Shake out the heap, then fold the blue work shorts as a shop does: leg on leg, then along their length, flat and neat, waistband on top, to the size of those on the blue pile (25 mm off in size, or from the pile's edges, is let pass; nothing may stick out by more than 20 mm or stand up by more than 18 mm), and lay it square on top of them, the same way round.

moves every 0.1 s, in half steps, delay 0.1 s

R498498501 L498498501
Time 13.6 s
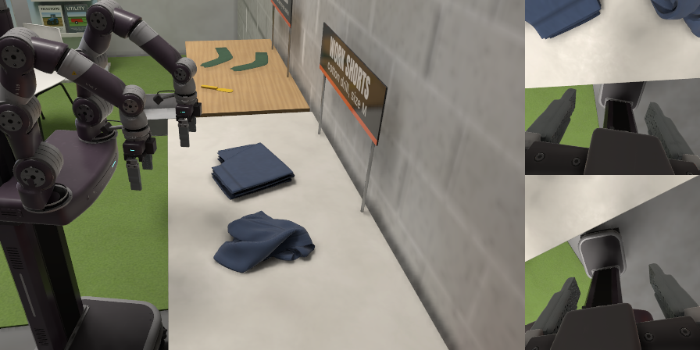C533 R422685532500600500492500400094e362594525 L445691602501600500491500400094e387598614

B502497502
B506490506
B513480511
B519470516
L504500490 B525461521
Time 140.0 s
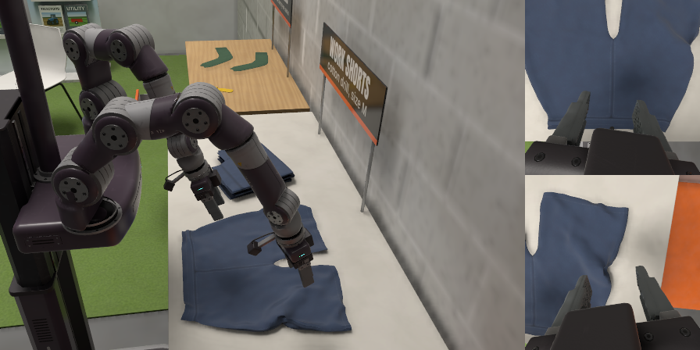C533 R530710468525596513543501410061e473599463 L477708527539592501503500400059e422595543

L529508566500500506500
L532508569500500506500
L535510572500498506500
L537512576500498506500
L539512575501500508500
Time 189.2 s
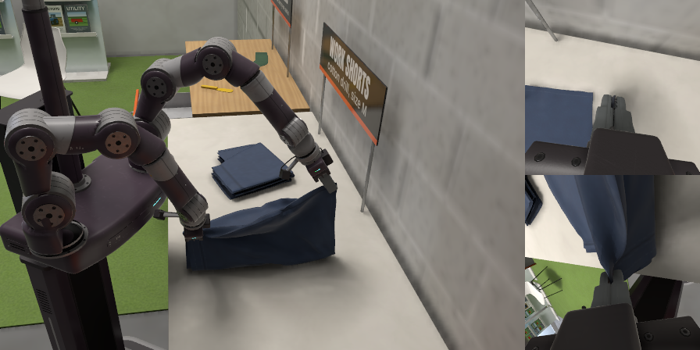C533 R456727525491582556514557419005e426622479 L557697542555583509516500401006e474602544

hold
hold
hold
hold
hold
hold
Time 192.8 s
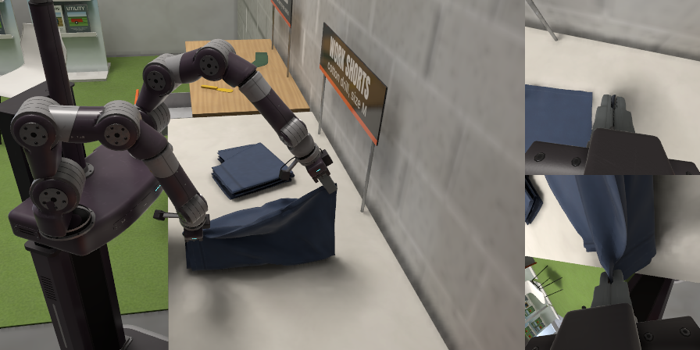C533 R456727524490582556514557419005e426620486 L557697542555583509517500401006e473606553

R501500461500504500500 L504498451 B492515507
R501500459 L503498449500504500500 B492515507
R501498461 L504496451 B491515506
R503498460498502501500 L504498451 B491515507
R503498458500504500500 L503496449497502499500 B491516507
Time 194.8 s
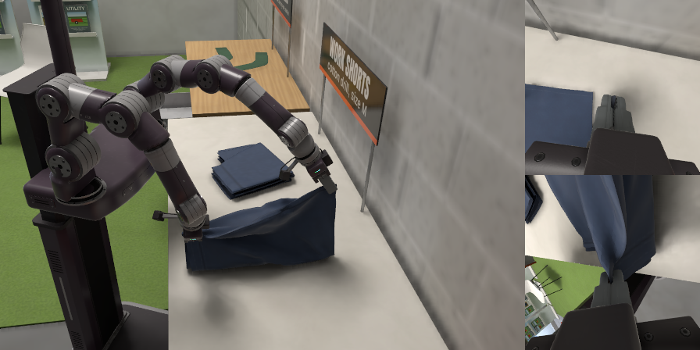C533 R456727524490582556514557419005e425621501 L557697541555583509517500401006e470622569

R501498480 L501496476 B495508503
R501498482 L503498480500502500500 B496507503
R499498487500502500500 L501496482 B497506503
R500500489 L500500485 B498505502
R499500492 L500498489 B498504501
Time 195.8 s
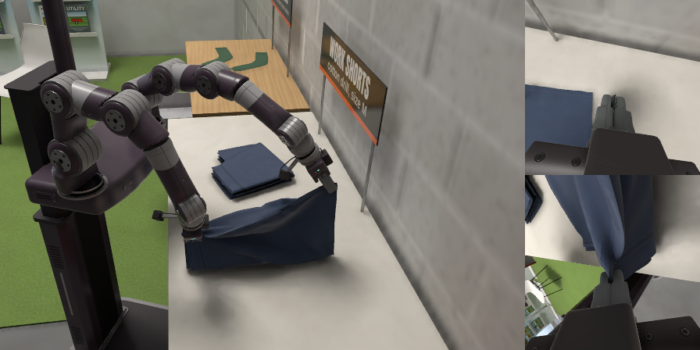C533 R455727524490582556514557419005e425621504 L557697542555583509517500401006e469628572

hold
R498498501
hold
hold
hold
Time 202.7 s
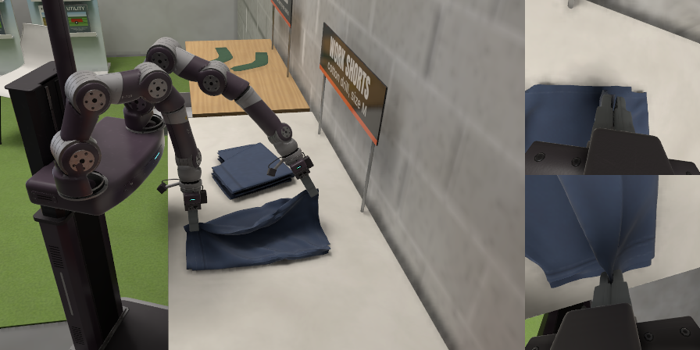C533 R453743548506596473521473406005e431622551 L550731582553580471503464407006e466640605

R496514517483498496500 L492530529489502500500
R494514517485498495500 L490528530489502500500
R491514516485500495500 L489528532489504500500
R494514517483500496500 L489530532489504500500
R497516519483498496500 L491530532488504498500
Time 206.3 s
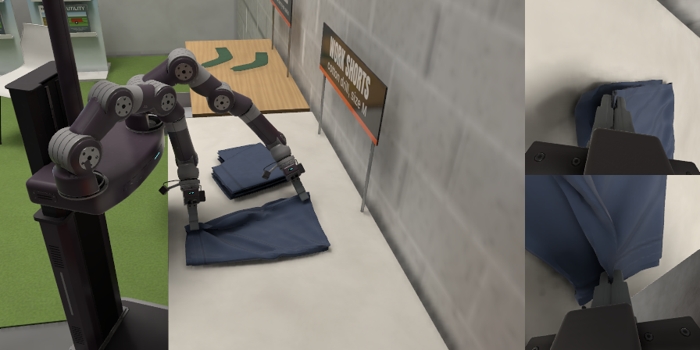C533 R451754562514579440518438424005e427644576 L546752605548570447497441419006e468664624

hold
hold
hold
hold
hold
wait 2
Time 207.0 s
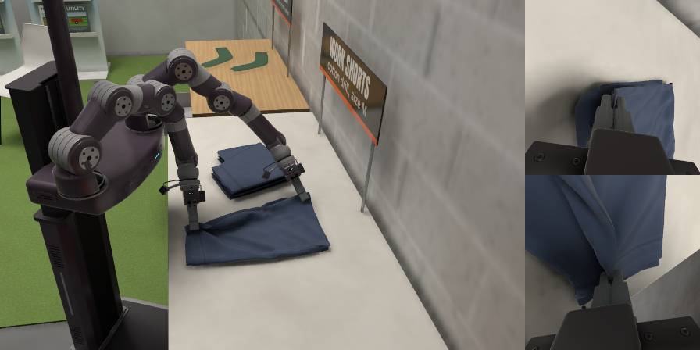C533 R451754562514579440518438424005e427644576 L546752605548570447497441419006e468664624

hold
hold
hold
hold
L499498498502500499500
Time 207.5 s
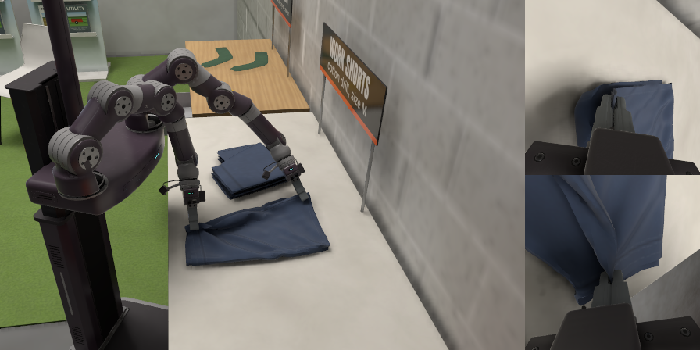C533 R451754562515579440518438424005e427644576 L546752605548570447497441419006e468664624

L499498498
hold
hold
hold
hold
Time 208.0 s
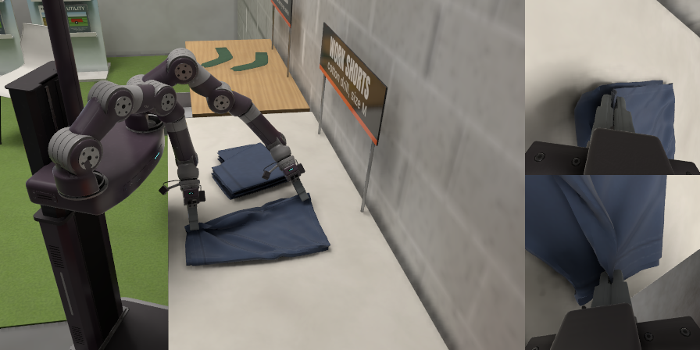C533 R451754562515579440518438424005e427644576 L546752604548570447497441419006e468664624

hold
hold
hold
hold
hold
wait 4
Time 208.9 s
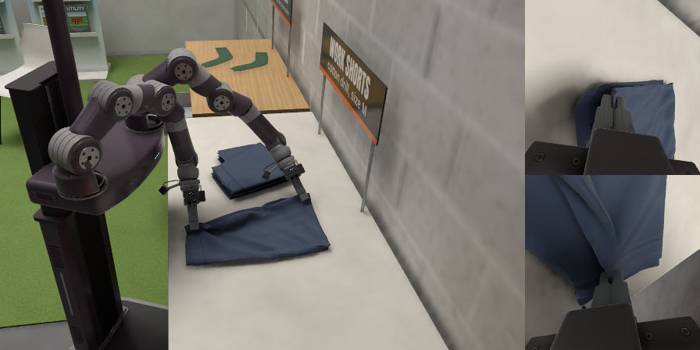C533 R451754561514579440518438424005e427644576 L546752604548570447497441419006e468664624

hold
hold
hold
hold
hold
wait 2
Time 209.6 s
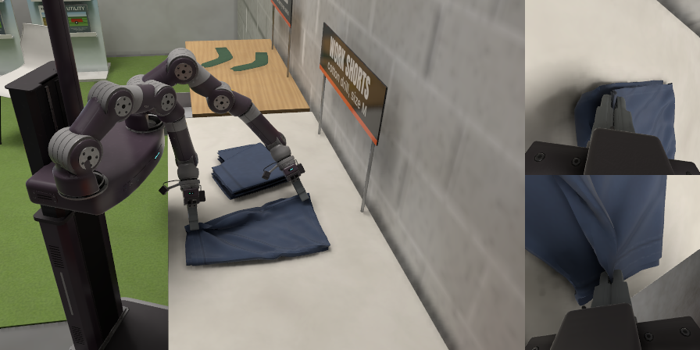C533 R451754562515579440518438424005e427644576 L546752604548570448497442419006e468664624

hold
hold
hold
hold
hold
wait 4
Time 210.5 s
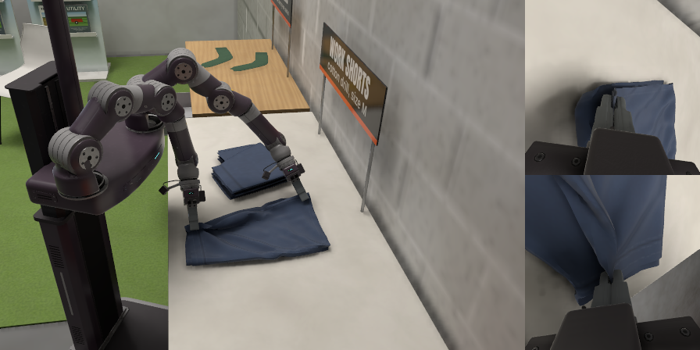C533 R451754561514579440518438424005e427644576 L546752604548570448497442419006e468664624

hold
hold
hold
hold
hold
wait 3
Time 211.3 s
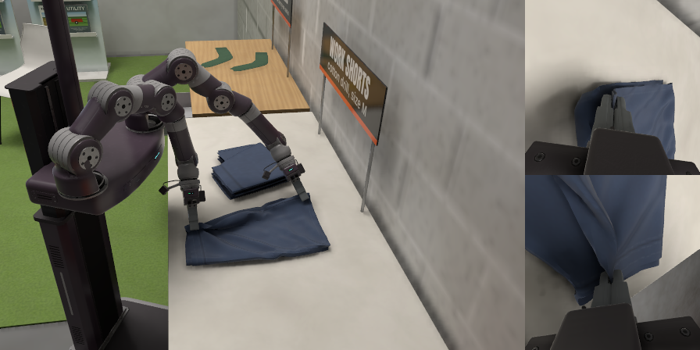C533 R451754562514579440518438424005e427644576 L546752604548570447497441419006e468664624

R497496499500500500510 L497496499500500500510
R498496501500500500518 L496496501500500500517
L497494503
R497498503500500500512 L497494503500500500511
R497496503 L497494503
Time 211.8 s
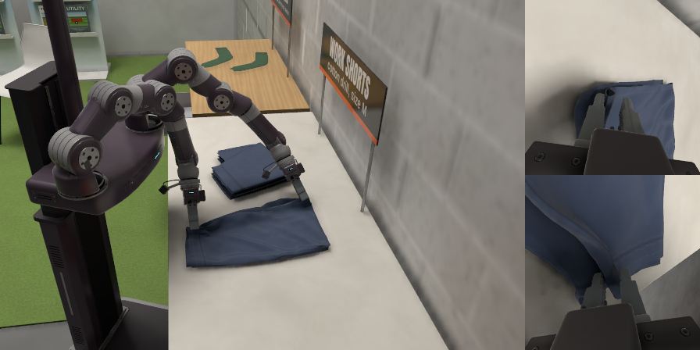C533 R451754562514579440518438424023e427644576 L545752605548570447497441419023e468664624

R498496505 L496496506
R497498508 L496496510
R494500513504500500500 L495496515502500499500
R493500520509500501500 L496496521504498500500
R493500526512500504503 L494496528507496501504
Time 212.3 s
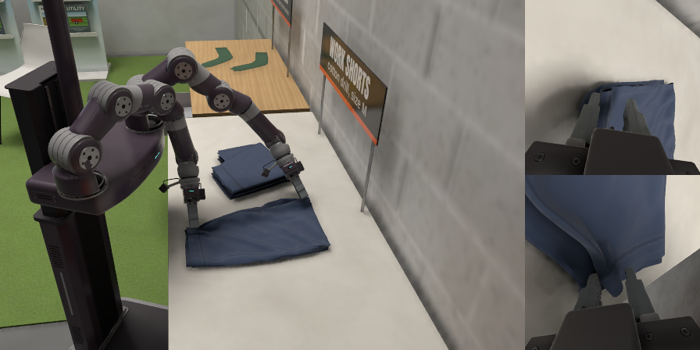C533 R450754564514579441519439423035e426644577 L545751608548570448497442419034e468663626

R495500530515500505500 L491498532508496503500
R495500530519500503504 L492498533508496503500
R495500530521500504500 L494498533510496503500
R494502528519500505500 L492498529512496502500
R496502521519500505500 L492498523512494504500
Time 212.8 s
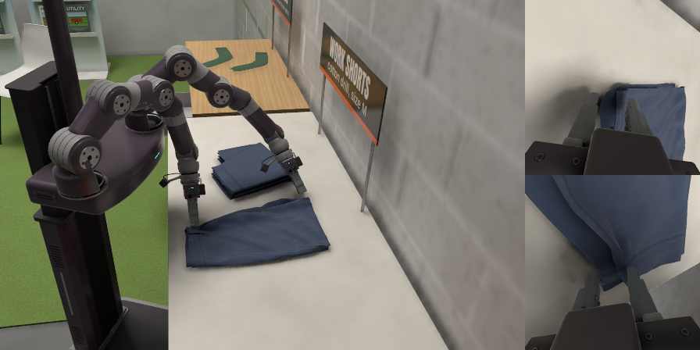C533 R449754572512587452521451415039e426641576 L544751616548575454501447415038e467660628

R497498514519500505507 L495494515512494504507
R500492506519502503500 L492490507514496507500
R504484500519502503505 L487482501515498511505
R506472493519502503500 L481470497516500513500
R508460488517504504505 L474460495517500515505
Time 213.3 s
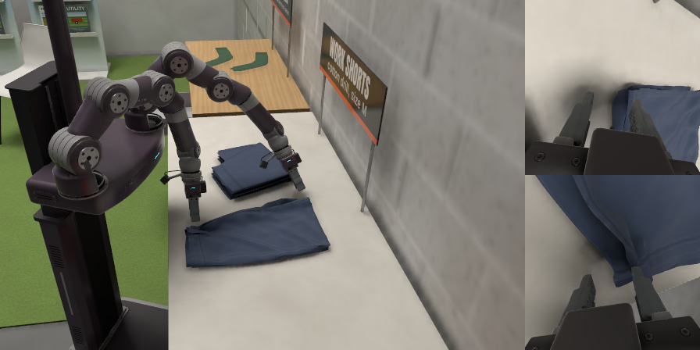C533 R449753576508594468522467408051e428635573 L542750620546582465507458410050e467654627

R511452485517504504500 L467452494519498516500
R513450484517502504505 L465448493520498518505
R516448481514502503500 L465448493518500519500
R519450477512502504500 L462452492518500519500
R523452471512502504500 L458454487516504519500
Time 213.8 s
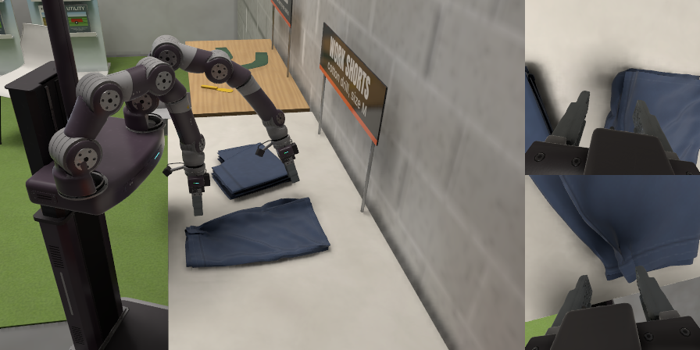C533 R453741572504598483520482404061e430621562 L535738619534592480513474404060e468635622

R529452465510504503504 L453454480512510519504
R539448457509504501500 L447454476513512521500
R545446450509502501500 L441452472513512521500
R546448443507502501500 L437452467513512521500
R550448441507502501504 L436454465513512521504
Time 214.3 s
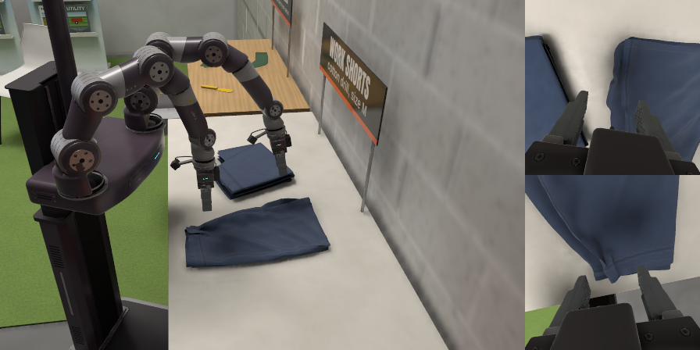C533 R462728562502600493518493402065e432610548 L523727614518598490509489401064e464620615

R549452446507502501500 L440458468510512520500
R545458450504502500500 L446462472509510518500
R534466461503502501500 L456472477508508514500
R523476471 L467478483506506510500
R513486484500500500500 L481486490
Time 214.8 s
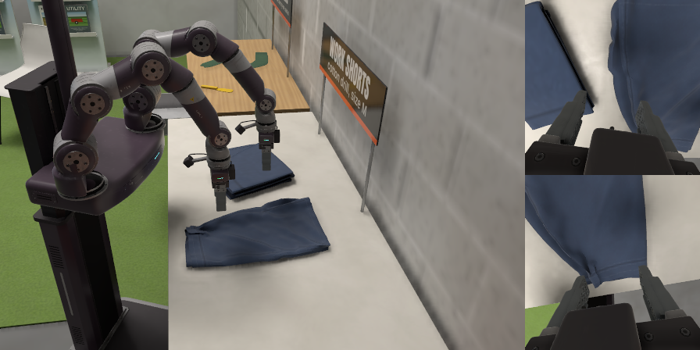C533 R474717549500600499517499401069e434604536 L509717606503600499501499400068e458610609

L492494497499500503503
L497498499
hold
hold
hold
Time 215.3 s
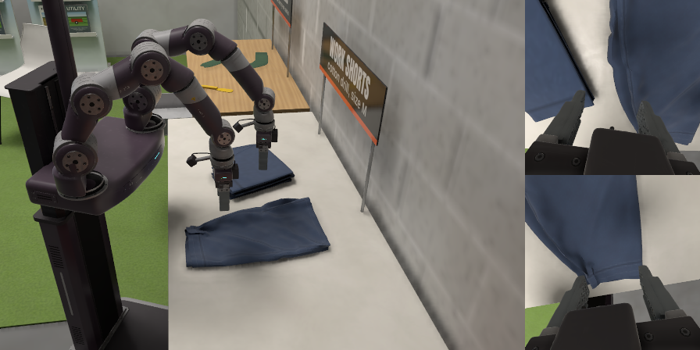C533 R476715547500600499517499401069e434603534 L507715605500600499500499400071e457609608

hold
hold
R499496496
hold
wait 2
R490508506 L506508500501498497497
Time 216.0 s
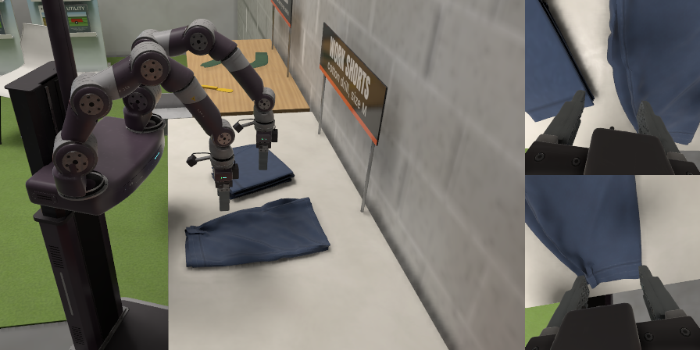C533 R476715547500600499517499401069e434603534 L507715605500600499500499400071e457609608

R481518512 L518516501502496495500
R474528517 L527526504501496493500
R470534521502500499497 L535532506501494491500
R465540525 L539538506502492488500
R461544526 L543540506502490488497
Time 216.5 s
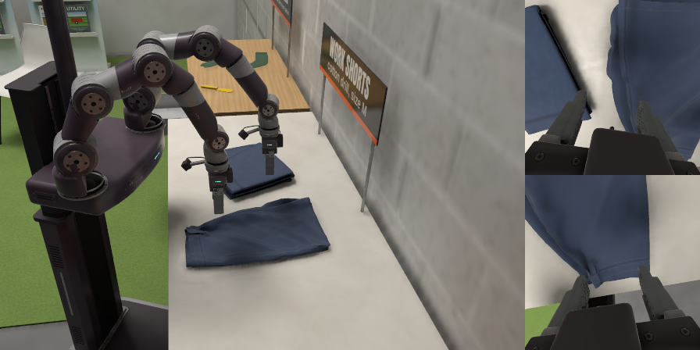C533 R471722551500600499517499401065e435606537 L514722606505600500504500400068e461614608

R458548530 L547544505501490487500
R456550531 L550546506503490486500
R456550531 L551548508503490486500
R458548530502500499497 L550546506502490484500
R458548530 L548544507502492484500
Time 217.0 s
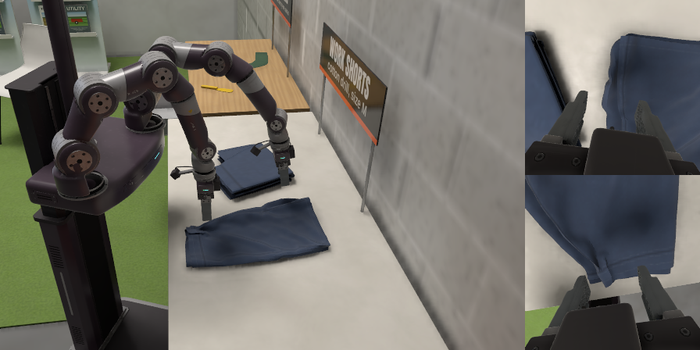C533 R460735559500600499517499401066e436613545 L527734608515599503513501401065e469625608

R459544527 L545540506501492487496
R465538525 L541536505502492488500
R470534521 L534530504502492488500
R476526514 L525522503501494491500
R482518509 L518516501501496493500
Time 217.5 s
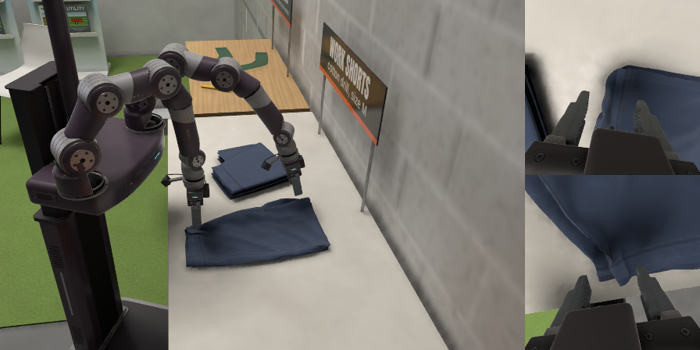C533 R451746566500600499517499401063e436621554 L538745610525597506520501402061e475638608

R489508504502500499497
R494502502 L502500499
hold
hold
hold
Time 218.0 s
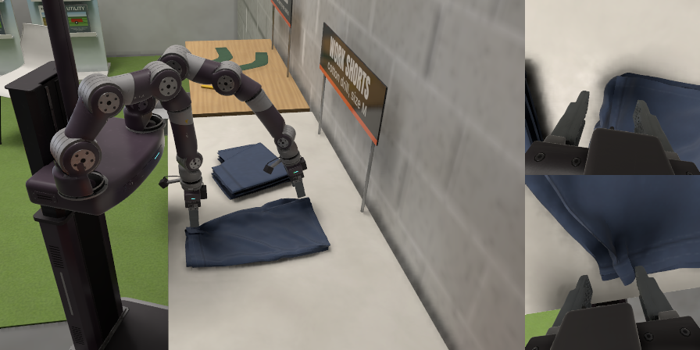C533 R450748567501600500517500401060e435623556 L540746610527596507521501402061e476641608

hold
R498502490500498500486
R499506481500494500472
R498512473500490500500
R499514470500488500485
R498514473500490500500
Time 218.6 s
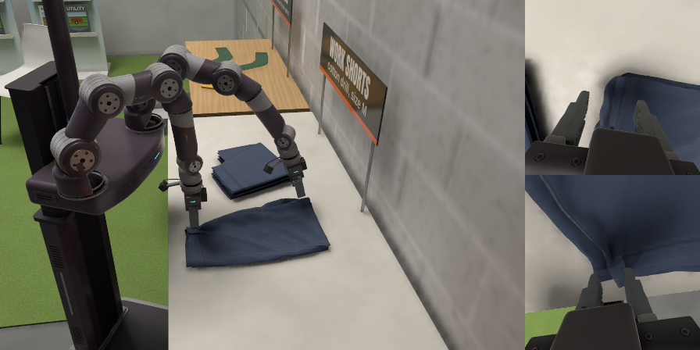C533 R450749564500600500521500402032e437624554 L540746610527596507521501402061e476641608

R497516477500492500497
R498518486 L497498499
R498520494
R499524498500500500500
R497526499
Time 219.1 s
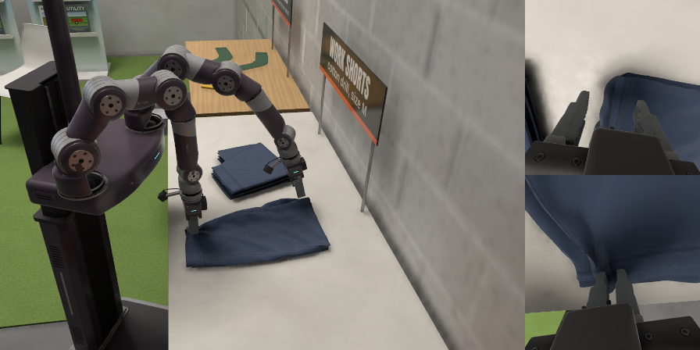C533 R450754559500600500526500404013e440628552 L540746610527596507521501402061e476641608

R499522498
R497518499
hold
hold
hold
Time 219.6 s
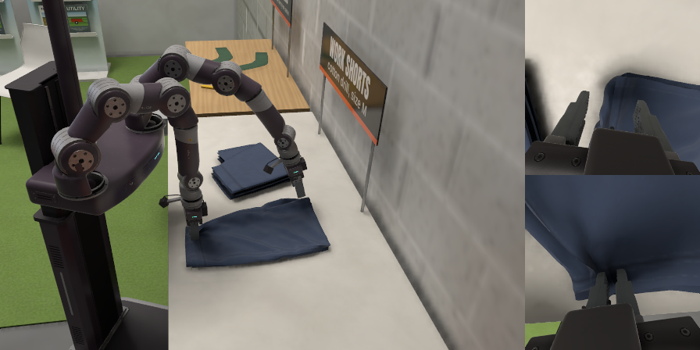C533 R450760559500600500526500404013e441634553 L540746610527596507521501402061e476641608

R497502499
R497506499
hold
hold
hold
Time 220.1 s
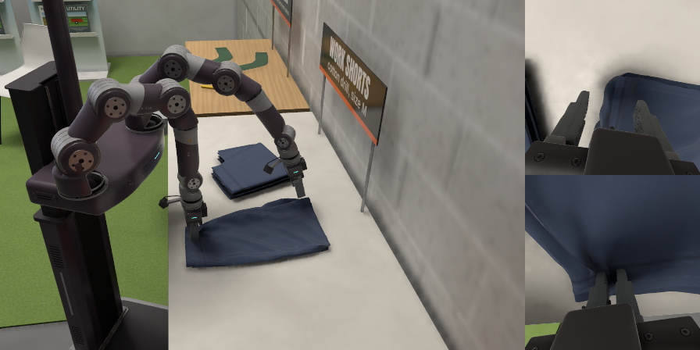C533 R450760559500600500526500404013e441634553 L540746610527596507521501402061e476641608

R498502501500500500505
R497504503500500500511
R496502506
R496500506500500500506
R496500506
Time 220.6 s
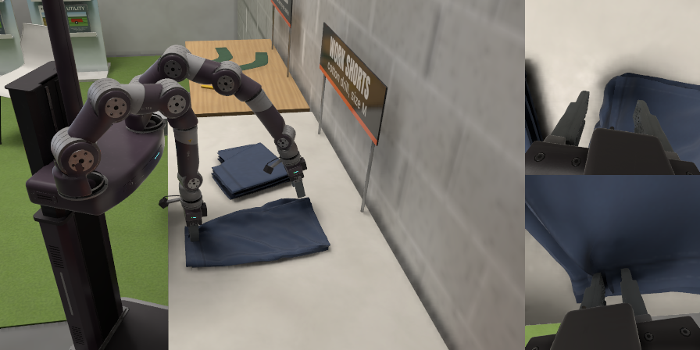C533 R450761560500600500526500404030e441635554 L540746610527596507521501402061e476641608

R499500507500500500506
R497500508
R496500506500500500506
R496502506
R496502506500500500506
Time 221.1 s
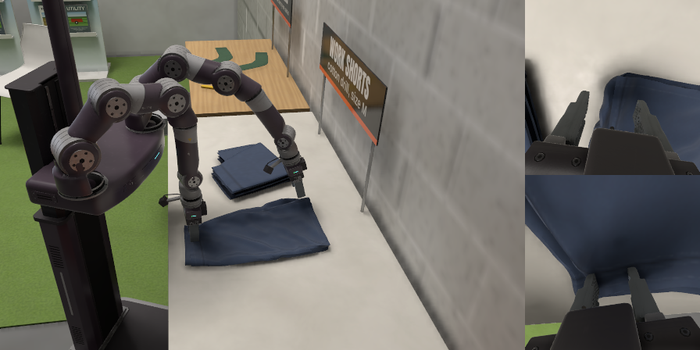C533 R449761562499600500526500404041e440635555 L540746610527596507521501402061e476641608

R496500506
R498500505
hold
R499500503
hold
hold
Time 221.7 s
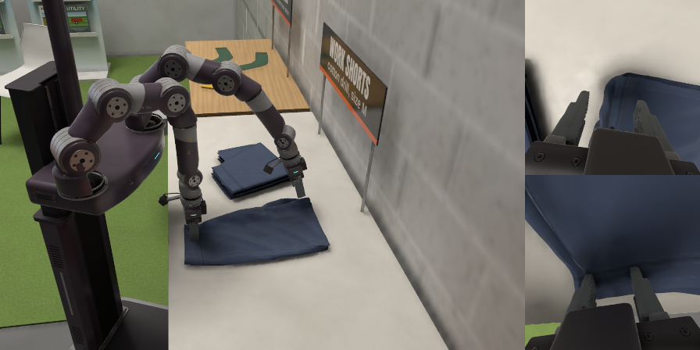C533 R449761563499600500526500403047e440635557 L540746610527596507521501402061e476641608

R498494501
R498488501
R500482500
R499478498
R497476499
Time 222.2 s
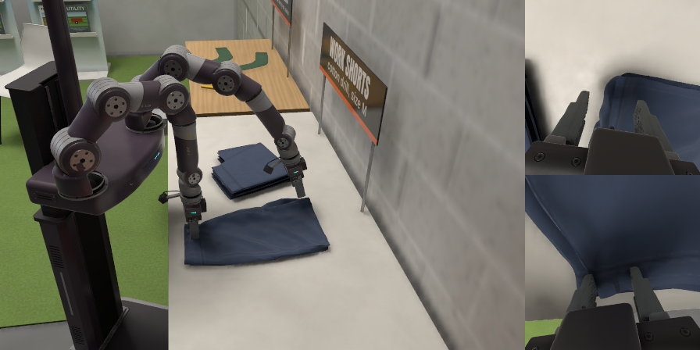C533 R449758564499600500526500404047e439633556 L540746610527596507521501402061e476641608

R497476499
R497474499
R497474499500498500503
R501474497 L497496497500502500500
R506474493500496500500 L492494497500506500500
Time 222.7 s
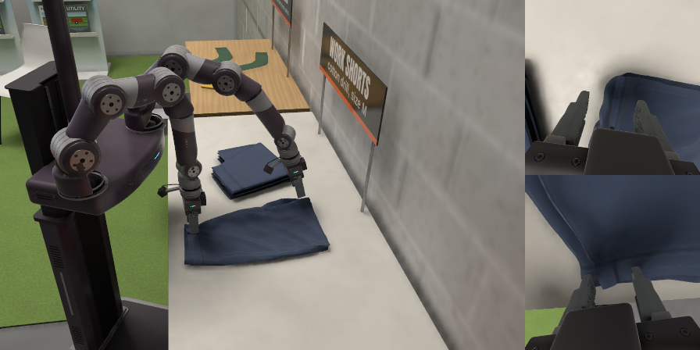C533 R449752563499600500527500404050e438627555 L540746610527596507521501402061e476641608

R513474490500490500500 L488490496501510502500
R521472487500486500505 L483486496500514504503
R529472482499482498500 L478484494500520506500
R534470478499478498503 L475480493500524506503
R540470475500474500500 L471480492501528508500
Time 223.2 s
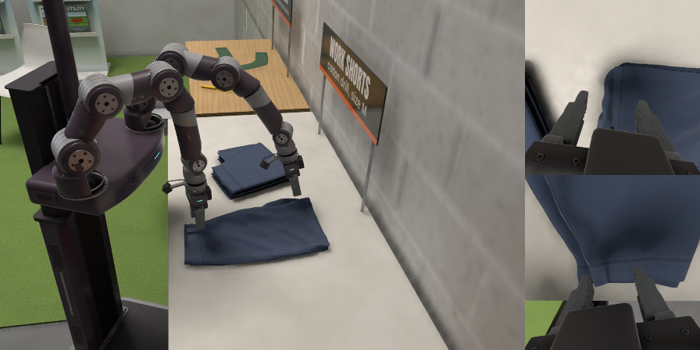C533 R455745560500600500538500408058e438621551 L536744609524597503508501400065e475637608

R543470474500472500503 L468476491502530510500
R547472472499470498500 L466476490502532510500
R550472474499468498503 L464476491502534510500
R552474473499466498500 L462476492502536510500
R552476473499466498500 L462478492502536510503
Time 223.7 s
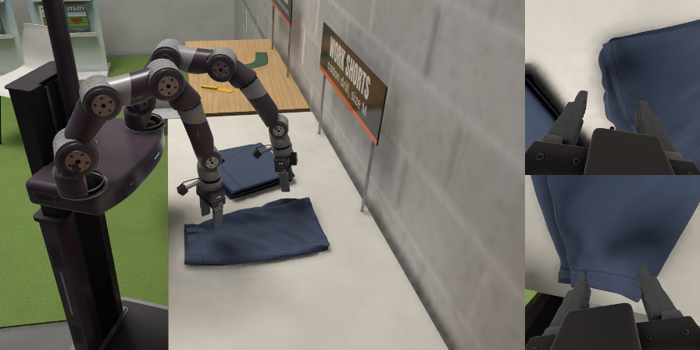C533 R467738554500600501562500422064e440617543 L528738607517599499479503402065e472630609

R552480473497468499500 L464480491503536512500
R550482474497468499505 L466480490501536513500
R547486477500468500500 L467482492500534511500
R544490480500468500500 L469486493502534510503
R541494484499470498500 L471490492503532507500
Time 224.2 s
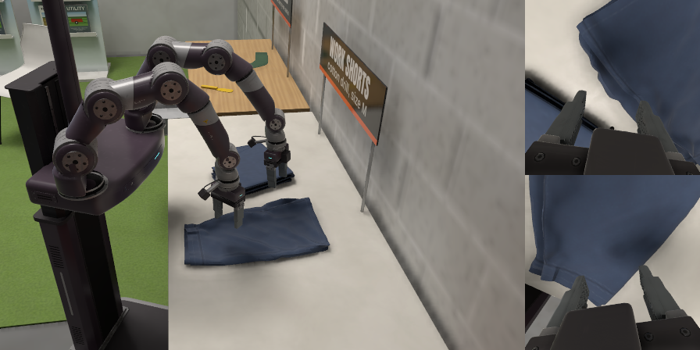C533 R481733547500600501583500444069e444617537 L519733605507600497449501414071e469624609

R539498484499472498504 L475492493501532504500
R539498484499470498500 L475492493501534502500
R540498486499468498500 L473492491503536501503
R542498485499468498500 L473492491503538503500
R542498487499466498503 L473494491503540503500
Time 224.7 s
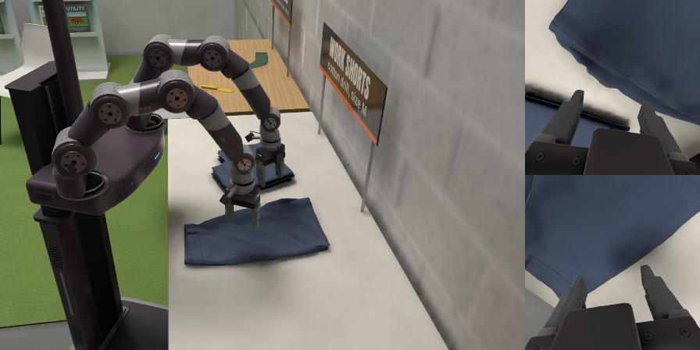C533 R492733544500600500595500469073e449621534 L513732603503600497424501435074e467621607

R542498487499466498500 L475494491501538502500
R540498488502466499500 L477494490501538502503
R537498490502468499500 L477494492503536501500
R534498488499470498500 L477496492503534501500
R530498490499474498500 L480496493501530502500
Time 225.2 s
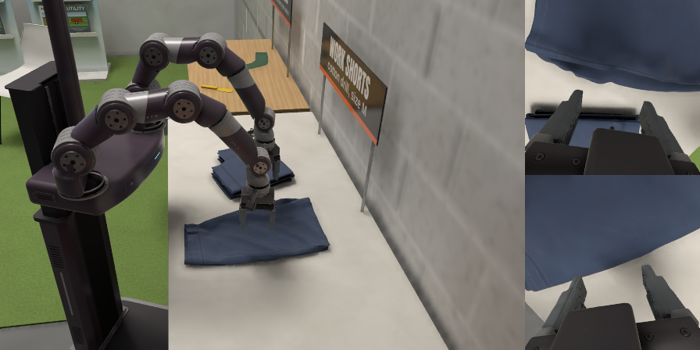C533 R503733541500600501600500500076e453626531 L507731601501600499407501464077e464618606

R525498492499478498504 L484496493501526502503
R521498494499482498500 L488496496503520501500
R516498496499486498500 L490496496503514501500
L492496497500506500500
hold
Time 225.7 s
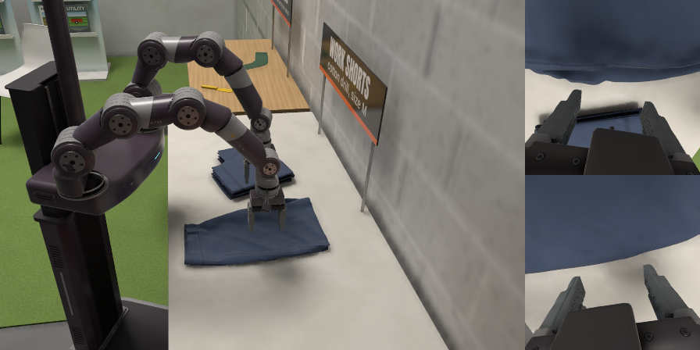C533 R509733539501600500599499517080e456630530 L504730600500600500401500483080e462617605

R497498499
L497498499500500500500
L499500498500500500493
L501510493
L504522488500500500486
L504534483
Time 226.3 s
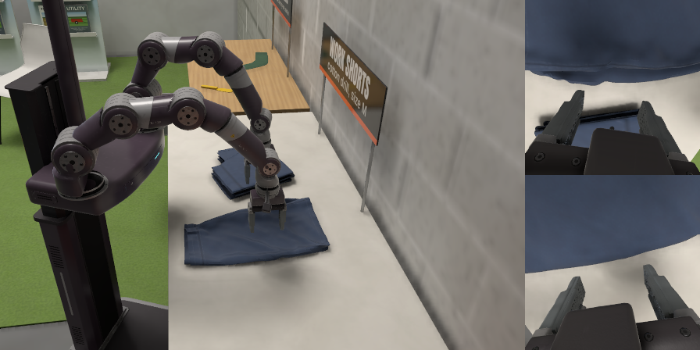C533 R509733539501600500599499517080e456630530 L504731600500600500401500483073e463617604

L507540480500500500493
L507546475
L509550475499500498493
L508550477
Re502500499 L505546481501500497494e512548487
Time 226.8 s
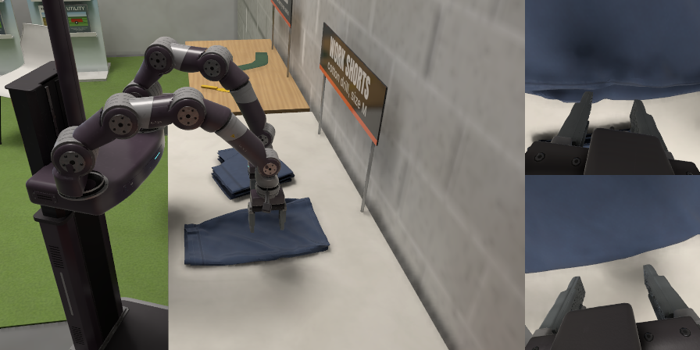C533 R509733539501600500599499517080e456630530 L507743594499600500401499483052e468627601

L503540486
L501536491
L500530496
L499528498
L497524499
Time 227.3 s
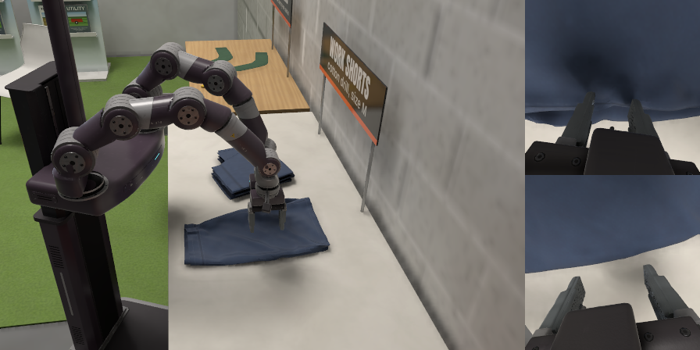C533 R509733539501600500599499517080e456630530 L508754591500600500401500483046e471637598

L497522499
L498516501
L498512501
hold
L497500499
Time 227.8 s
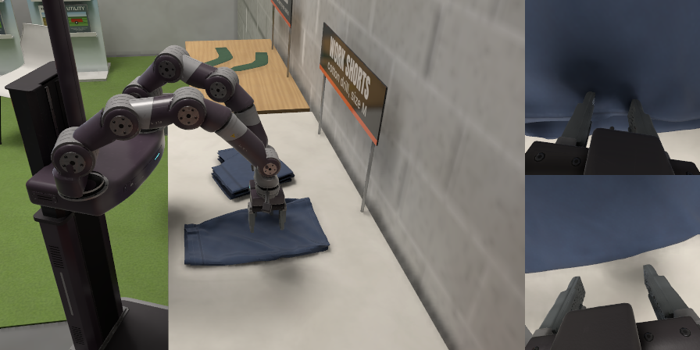C533 R509733539501600500599499517080e456630530 L508760591500600500401500483046e473642598

hold
hold
hold
hold
L498498501
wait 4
L498500501
L498502501
hold
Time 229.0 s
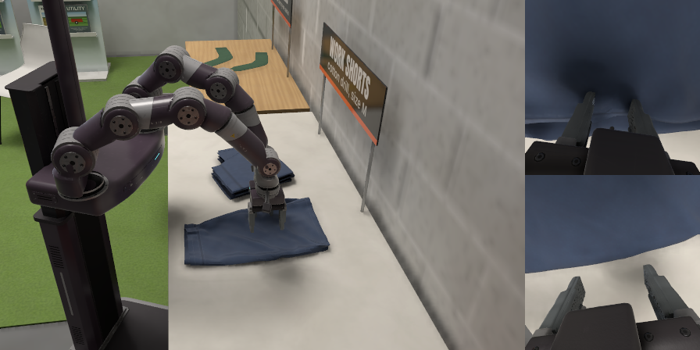C533 R509733539501600500599499517080e456630530 L508760591500600500401500483046e473642598

L498498501
L497498503
L495498509
L496498510
L497498510
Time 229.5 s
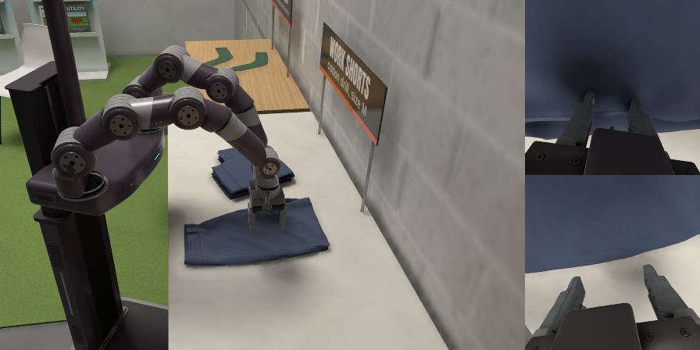C533 R509733539501600500599499517080e456630530 L507760593500600500401500483046e473642598

L497498508
hold
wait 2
L497500499
L497502499
hold
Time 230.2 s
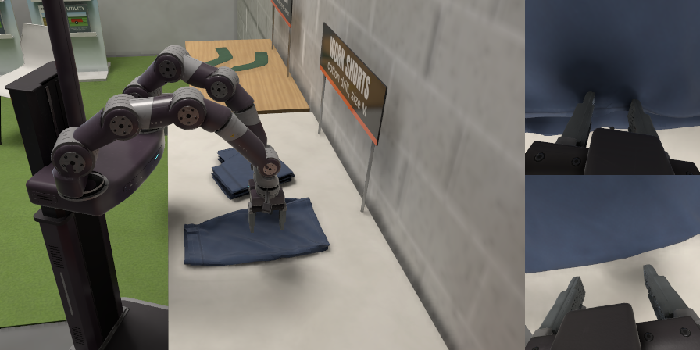C533 R509733539501600500599499517080e456630530 L507760594500600500401500483046e473642600

hold
hold
L498498501500500500490
hold
hold
L499498498500500500497
